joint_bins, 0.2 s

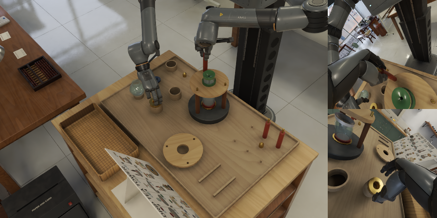R joints 73 29 -92 70 109 -31 -35, 615 39 100, 1 2 -100, 25 97 2, 71, tips 17 3 124, 28 91 125, 6 90 125, -13 40 67. L joints 68 82 -69 127 129 -65 -72, 397 139 280, -1 -3 -100, 50 87 -3, 10, tips 17 -36 123, 25 -64 124, 6 -60 124, -14 -43 56. Torso joints 773. Base. Camera 1092 943 1173, -33 -57 -75, -81 58 -9

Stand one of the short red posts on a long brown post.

128 128 128 128 128 128 128 190 128 128 128 128 128 128 128 128 128 128 128 128 127 127 128 127 127 128 128 0 128 128 128 128 128 128 128 128 128 128 128 128 128 128 128 128
